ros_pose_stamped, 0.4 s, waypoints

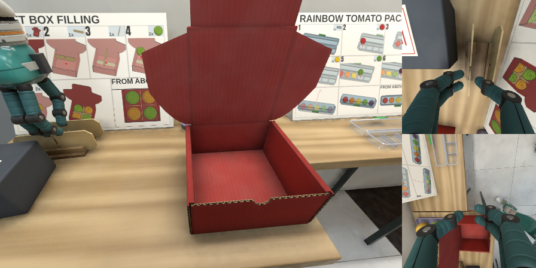R 496 -187 255, 9 5 -99, -90 -42 -10, 20, tips 0 -19 146, 12 18 147, -12 18 147. L 351 409 83, -3 -3 -100, 87 49 -4, 20, tips 0 19 146, 12 -17 148, -12 -18 146. Base. Head 20 37. Camera 189 30 273, 75 27 -61, 34 -94 0
right_pose: {position: {x: 0.4960, y: -0.1872, z: 0.2546}, orientation: {x: -0.841, y: 0.538, z: -0.026, w: 0.045}}
right_gripper: {position: 0.0197}
right_thumb: {thumb_x: 0.0000, thumb_y: -0.0190, thumb_z: 0.1456}
right_index: {index_x: 0.0115, index_y: 0.0179, index_z: 0.1466}
right_middle: {middle_x: -0.0115, middle_y: 0.0179, middle_z: 0.1466}
left_pose: {position: {x: 0.3507, y: 0.4093, z: 0.0829}, orientation: {x: -0.504, y: -0.863, z: 0.021, w: 0.006}}
left_gripper: {position: 0.0196}
left_thumb: {thumb_x: 0.0000, thumb_y: 0.0193, thumb_z: 0.1457}
left_index: {index_x: 0.0115, index_y: -0.0171, index_z: 0.1477}
left_middle: {middle_x: -0.0115, middle_y: -0.0176, middle_z: 0.1465}
base: {forward: 0.0000, left: 0.0000, turn_left: 0.000}
head: {pan: 0.350, tilt: 0.650}

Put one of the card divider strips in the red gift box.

right_pose: {position: {x: 0.4961, y: -0.1870, z: 0.2536}, orientation: {x: -0.841, y: 0.538, z: -0.025, w: 0.044}}
right_gripper: {position: 0.0200}
right_thumb: {thumb_x: 0.0000, thumb_y: -0.0196, thumb_z: 0.1452}
right_index: {index_x: 0.0115, index_y: 0.0182, index_z: 0.1467}
right_middle: {middle_x: -0.0115, middle_y: 0.0182, middle_z: 0.1467}
left_pose: {position: {x: 0.3560, y: 0.3994, z: 0.0639}, orientation: {x: -0.504, y: -0.863, z: 0.021, w: 0.006}}
left_gripper: {position: 0.0204}
left_thumb: {thumb_x: 0.0000, thumb_y: 0.0198, thumb_z: 0.1451}
left_index: {index_x: 0.0115, index_y: -0.0175, index_z: 0.1466}
left_middle: {middle_x: -0.0115, middle_y: -0.0180, middle_z: 0.1466}
base: {forward: 0.0001, left: 0.0000, turn_left: 0.000}
head: {pan: 0.349, tilt: 0.648}
